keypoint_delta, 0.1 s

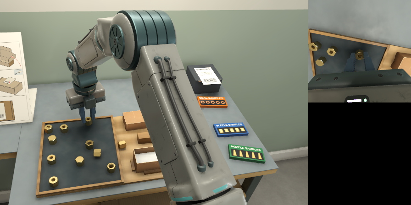R -164 656 670, 0 100 1, 87 0 49, 21. Base. Camera 1509, 6 65 76, 100 -9 0

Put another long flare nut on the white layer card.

R545490475507500504495500493 B500500500
